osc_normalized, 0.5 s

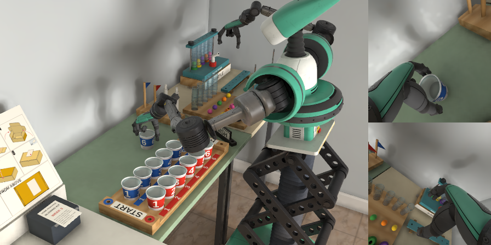R 491 -422 309, 6 0 -100, 100 0 6, 82, tips 15 -1 124, 24 95 125, 6 95 126, -10 41 66, -22 39 60. L 576 185 59, 0 0 -100, -100 0 0, 82, tips 15 2 125, 24 -95 126, 6 -95 126, -10 -40 66, -22 -39 60. Base. Camera -322 1481 998, 42 -76 -49, -87 -50 2

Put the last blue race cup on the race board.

[0.000, 0.000, 0.000, 0.000, 0.000, 0.000, -0.71, 0.000, 0.000, 0.000, 0.000, 0.000, 0.000, 0.000, 0.000, 0.000, 0.000, 0.000, 0.000, 0.000, 0.000, 0.000, 0.000, 0.000, 0.000, 0.000, 0.000, 0.000, -0.24, -0.001, -0.075, 0.000, 0.000, 0.077, 0.000, 0.000, 0.076, 0.000, 0.000, 0.000, 0.000, 0.000, 0.000, 0.000, 0.000, 0.000, 0.000]
